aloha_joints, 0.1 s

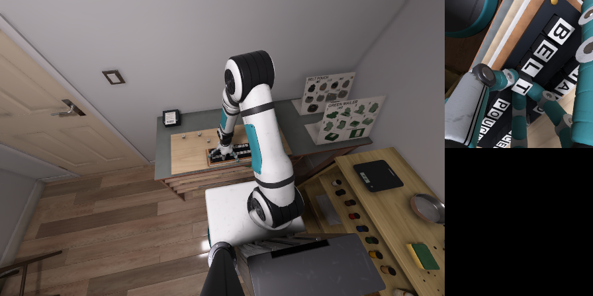R joints -12 42 125 0 13 33, 445 81 885, 0 0 -100, 93 -35 0, 14, tips 0 -14 146, 95 -31 143, 9 14 147, -8 12 146, -89 -29 145. Torso joints 819. Base. Head -10 60. Camera 8 176 1749, 49 -9 -87, -17 -98 0
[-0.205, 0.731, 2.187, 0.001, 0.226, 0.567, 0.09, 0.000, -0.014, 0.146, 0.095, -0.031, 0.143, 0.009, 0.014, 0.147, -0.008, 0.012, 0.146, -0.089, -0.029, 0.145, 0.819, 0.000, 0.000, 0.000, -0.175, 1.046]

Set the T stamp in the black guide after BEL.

[-0.206, 0.745, 2.182, 0.001, 0.217, 0.568, 0.00, 0.001, -0.004, 0.141, 0.095, -0.031, 0.143, 0.003, 0.002, 0.140, -0.006, 0.010, 0.145, -0.089, -0.029, 0.145, 0.819, 0.000, 0.000, 0.000, -0.177, 1.046]
